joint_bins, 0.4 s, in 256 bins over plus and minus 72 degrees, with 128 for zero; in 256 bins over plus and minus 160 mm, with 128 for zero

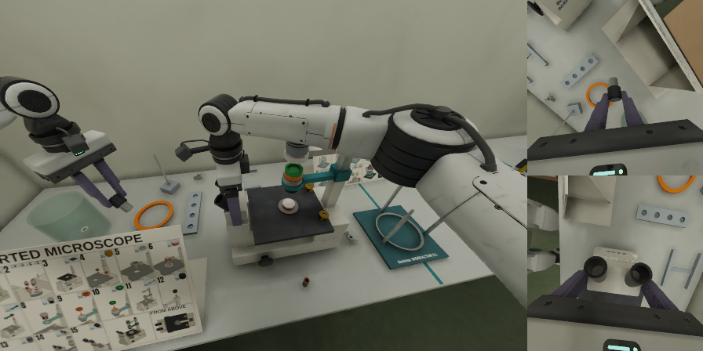R joints 95 -6 -94 66 97 -88 -30, 463 93 973, 0 0 -100, 98 21 0, 104. L joints 102 71 -97 95 94 -94 -85, 450 419 1004, 0 0 -100, -94 34 0, 30. Torso joints 389. Base. Head 2 42. Camera 153 3 1365, 74 3 -67, 4 -100 0

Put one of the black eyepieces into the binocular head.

126 128 127 127 127 129 128 187 128 128 128 127 128 128 128 43 128 128 128 128 128 128
